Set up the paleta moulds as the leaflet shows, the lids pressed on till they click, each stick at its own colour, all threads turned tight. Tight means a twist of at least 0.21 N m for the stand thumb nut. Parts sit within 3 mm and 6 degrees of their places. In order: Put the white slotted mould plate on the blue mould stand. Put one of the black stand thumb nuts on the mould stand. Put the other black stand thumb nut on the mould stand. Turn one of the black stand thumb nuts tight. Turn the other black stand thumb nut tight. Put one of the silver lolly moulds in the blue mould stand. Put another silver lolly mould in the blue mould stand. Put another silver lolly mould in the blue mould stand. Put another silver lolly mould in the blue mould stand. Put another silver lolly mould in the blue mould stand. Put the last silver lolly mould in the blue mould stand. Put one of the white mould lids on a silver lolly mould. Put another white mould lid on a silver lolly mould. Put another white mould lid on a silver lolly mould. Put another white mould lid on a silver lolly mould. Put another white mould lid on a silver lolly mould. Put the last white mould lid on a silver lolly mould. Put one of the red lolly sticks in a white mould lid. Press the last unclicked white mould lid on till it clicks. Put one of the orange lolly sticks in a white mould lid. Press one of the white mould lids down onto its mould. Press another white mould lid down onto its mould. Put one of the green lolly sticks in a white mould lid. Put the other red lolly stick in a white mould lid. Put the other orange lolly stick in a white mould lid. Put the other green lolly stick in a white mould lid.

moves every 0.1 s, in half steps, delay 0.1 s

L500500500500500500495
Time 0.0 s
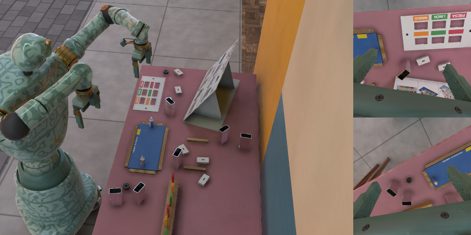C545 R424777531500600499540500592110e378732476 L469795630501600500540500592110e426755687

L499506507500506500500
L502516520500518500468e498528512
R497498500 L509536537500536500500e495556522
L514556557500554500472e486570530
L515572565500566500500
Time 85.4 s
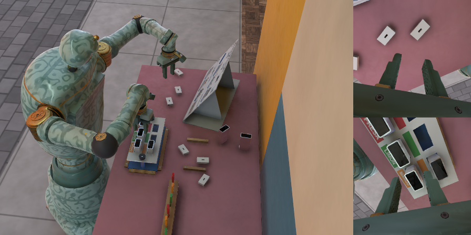C545 R471817549500600500591500459039e446763483 L500815645500600500423500436036e460778702

R516494390500550500500
R515496387500550500500
R515498387497548500500
R517498388497550500500
R517498388499550502500
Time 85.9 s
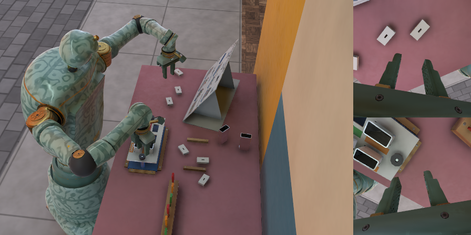C545 R475816518500600501562500422039e430764464 L500815645500600500423500436036e460778703

R517498388499550502500
R516498390497548500500
R516498396497546500500
R513498413498538499500
R509498441498526499500
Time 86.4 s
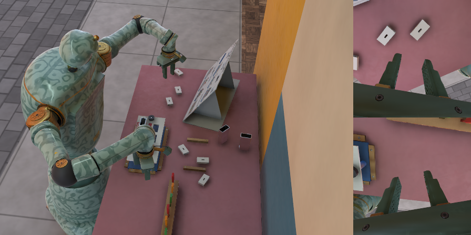C545 R480815489500600501521501402039e417765455 L500815645500600501423500436036e460778702

R505498465497514500500
hold
R501500498500502500500
hold
hold
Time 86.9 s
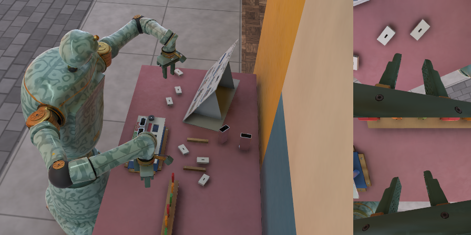C545 R481815482500600500511500401039e415765453 L500815645500600501423500436036e460778702

B501500503
R497498500 B503500512
B505500524
B507499536
B509499548
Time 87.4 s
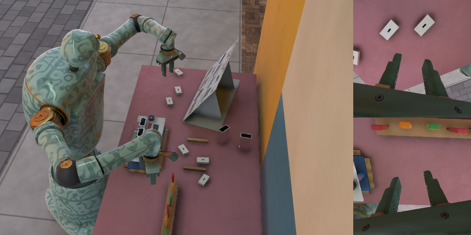C545 R488815487500600500517500401039e421765454 L498815650500600501426500432036e457778705

B512500558
B514500565
B514500570
B515500573
B515499575
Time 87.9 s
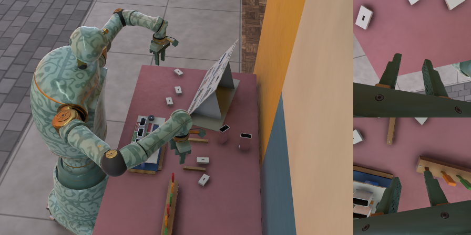C545 R515815515500600500540500408039e456765466 L486815676500600501445500417036e435778718

B514499572
B514500567
B513500561
B511499552
L498498499 B509499544
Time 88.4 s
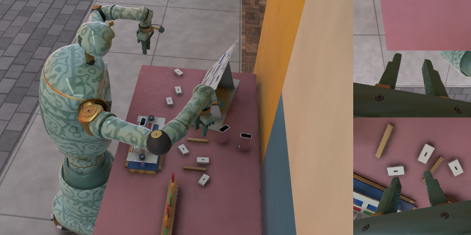C545 R536815550499600500562500421039e492765488 L467815698500600500468500405036e405778726

B506500531
B504500518
hold
hold
hold
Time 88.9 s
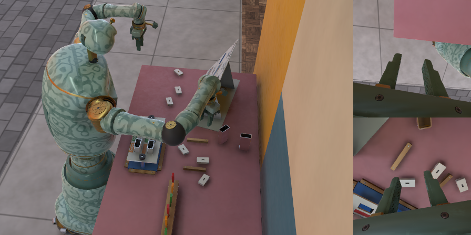C545 R541815562500600500568500427039e505765500 L460815704500600500476500403036e394778727

hold
hold
hold
R514506498
R534514499
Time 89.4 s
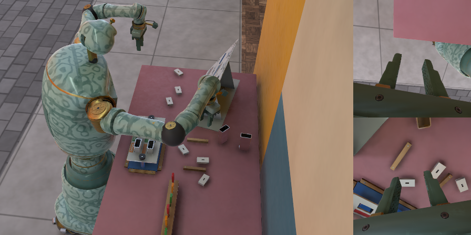C545 R541815562500600500568500427039e505765500 L460815704500600500476500403036e394778727

R560526504
R581536513
R586540530
R577538541
R556528539500502497500
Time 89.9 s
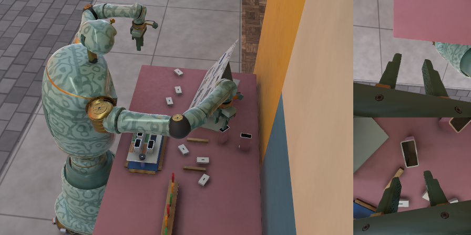C545 R560824567499600500568501427039e510769512 L460815704500600501476500403036e394778727

R533518529
R514508514
hold
hold
R494506495501502498500
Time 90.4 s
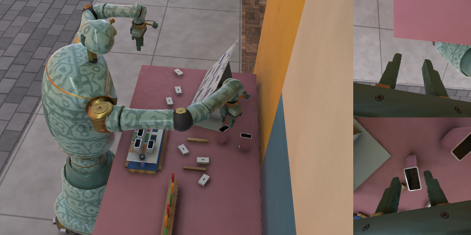C545 R567827572500600500567500426039e513771524 L460815704500600500476500403036e394778727

R489516491501504498500
R487530490500506500500
R491540493
R494536498500502500500
R497526500
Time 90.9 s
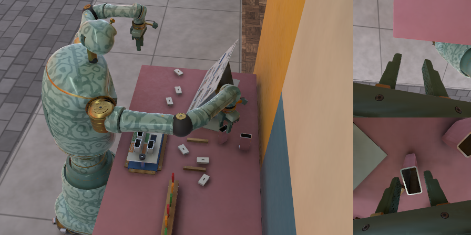C545 R565835570500600500565500424039e513775520 L460815704500600500476500403036e394778727

R498512499
hold
hold
R498500499500500500461
hold
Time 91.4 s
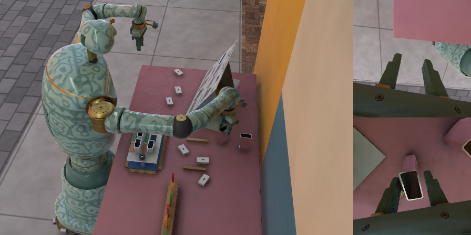C545 R564837570500600500565500424039e513777520 L460815704500600500476500403036e394778727

hold
hold
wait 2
R500484500500498500500
R497466500500494500500
R488438498500488500500
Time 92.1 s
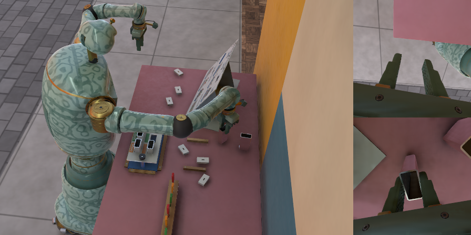C545 R564835570500600500566500424025e513776519 L460815704500600500476500403036e394778727

R475418493500482500500
R453416488500478500500
R433426485500478500500
R415442481499478502500
R404458480499476502500
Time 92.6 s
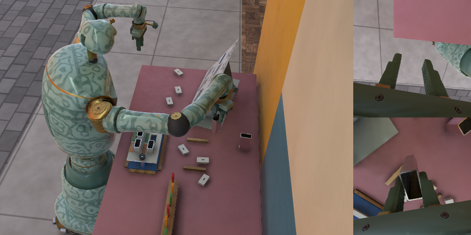C545 R552815567501600500578499438025e509765511 L460815704500600500476500403036e394778727

R397466488500476503500
R398470503500476503500
R406470528499476502500
R419468553499476502500
R439468580500476503500
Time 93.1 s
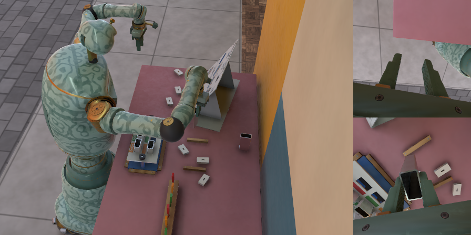C545 R526807569501600500590499457025e504760500 L460815704500600500476500403036e394778727

R458470595502476501500
R469476600502476501500
R476484601500478500500
R482514588500478500500
R485542570503478500500
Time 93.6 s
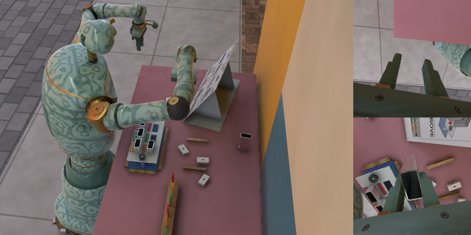C545 R517801595500600499598500478025e509754521 L460815704500600501476500403036e394778727

R492546539503484500500
R497536513503490500500
R498518503
hold
R500500500
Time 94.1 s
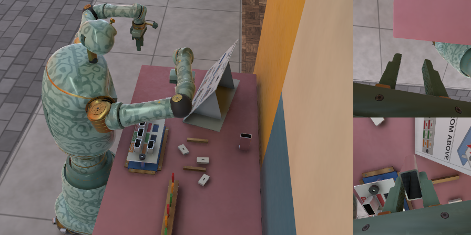C545 R515810602500600500599500488025e511759530 L460815704500600500476500403036e394778727

hold
hold
hold
B497498500
B487494500
B473488499
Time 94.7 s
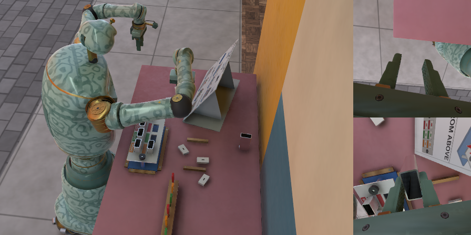C545 R515810602500600500599500488025e511759529 L460815704500600500476500403036e393778727

B462483498
B454479499
B451478498
B452479498
B458481499
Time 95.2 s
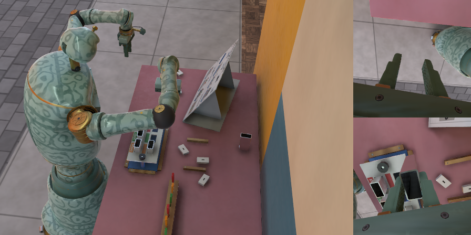C545 R497810586500600500599500488025e493759513 L443815688500600500475500403036e377778712

B467486499
B480492499
hold
hold
hold
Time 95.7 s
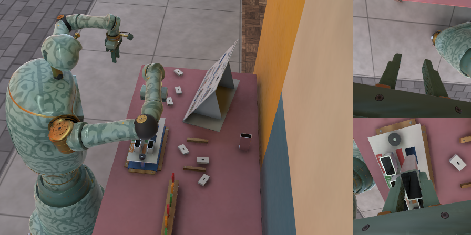C545 R485810575500600501599500487025e481759502 L430815677500600501475501403036e365778701

hold
R496508499
R499522502
R499528502
R497524500
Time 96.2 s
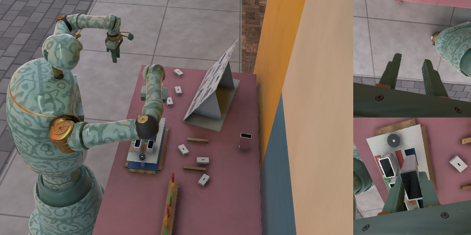C545 R485813575500600500599500487025e481760503 L431815677500600500475500403036e365778701

R497514498
R498504499
hold
hold
R499508502
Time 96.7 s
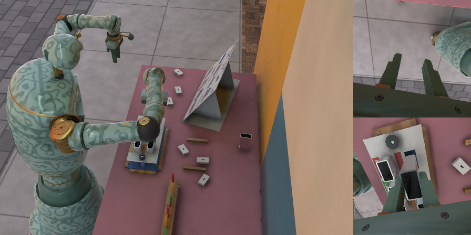C545 R485816575500600500599500488025e482763503 L431815678500600500475500403036e365778701

R499518504500498500500
R500524503
R500524500
R498530499
R498538499
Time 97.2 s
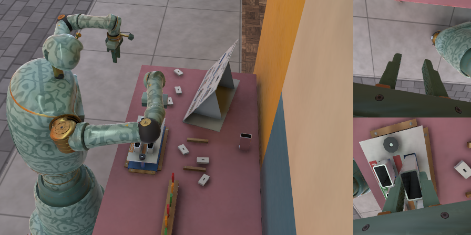C545 R485822576500600500599500488025e482765503 L431815678500600500475500403036e365778701

R498548499
R500550500
R498542499
R497528500
R497514500
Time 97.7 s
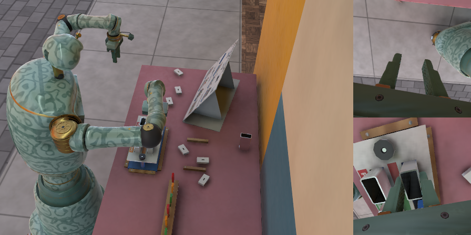C545 R485835576500600500599500488025e483773503 L431815678500600500475500403036e365778701

hold
hold
hold
R500504500500500500511
hold
hold
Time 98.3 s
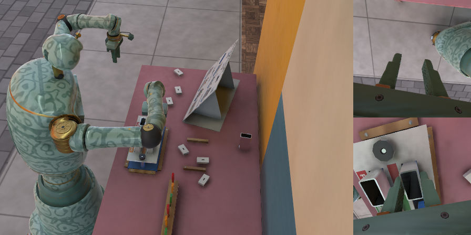C545 R485835576500600500599500488036e483773504 L431815678500600500475500403036e365778701

hold
R498490499
R498478499
R501454496500508500500
R506428489498522496500
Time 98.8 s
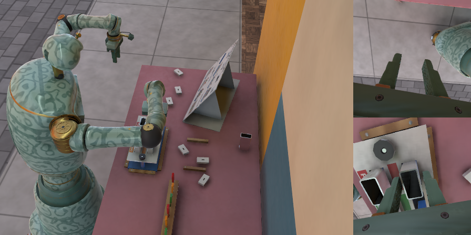C545 R485834576500600500599500488036e483772504 L431815678500600500475500403036e365778701

R514424470498534493503
R524440440497542490500
R536460416497548490500
R542482405499548489500
R544494402499548489500
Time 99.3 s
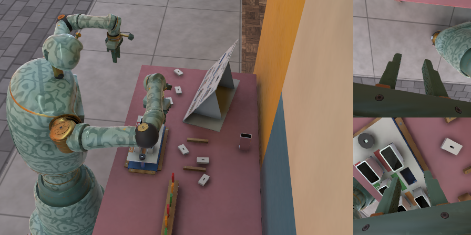C545 R491817564507600498590493456039e480763493 L431815678500600500475500403036e365778701

R544498402499550489500
R543498401500548487500
R543498401501548486503
R543498401501548486500
R544498400503548487500
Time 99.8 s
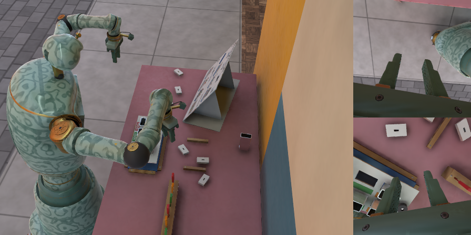C545 R503816537517598494559485421040e473764471 L431815678500600500475500403036e365778701

R545496401504548485500
R544496402504548485500
R543498401507548485500
R543498401507546485500
R543498401508546483500
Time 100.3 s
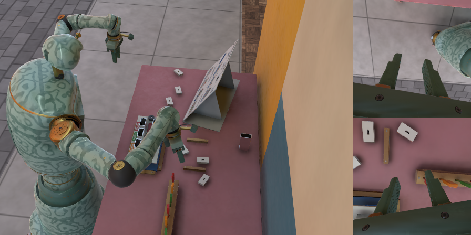C545 R515815510526596490515485402042e462768454 L431815678500600500475500403036e365778701

R544496402508546483500
R543496404508546483500
R541496410511542483500
R533496426508534486500
R521498448506524489500
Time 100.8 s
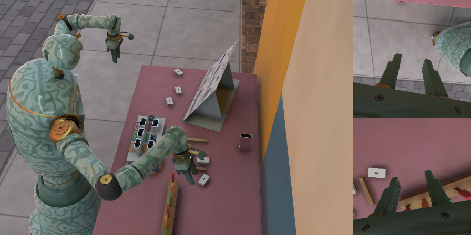C545 R527814483535593486471496404042e453773445 L431815678500600500475500403036e365778701

R511498473502512494500
R505498491500504497500
hold
R500500500
hold
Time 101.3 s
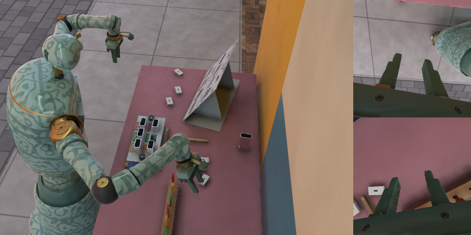C545 R530814476537591484460500408042e451774444 L431815678500600500475500403036e365778701

B501500502
B504499508
B508499517
B513499526
B517499533
B520498540
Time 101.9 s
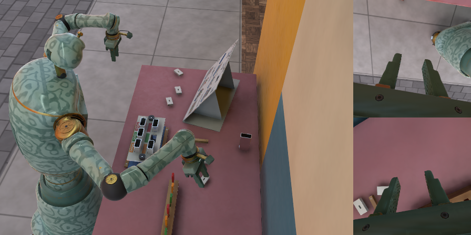C545 R538814484538591486465500406042e460774449 L428815681500600501480500402036e362778702

B522498545
B524498549
B525498550
B525498551
B524499549
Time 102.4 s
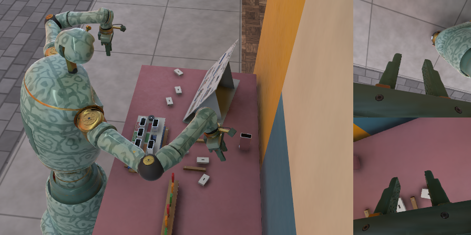C545 R560814519540591493482500402042e489774470 L418815694500600500497500400036e349778702

B522499545
B520498540
B517498533
B513499526
B508499518
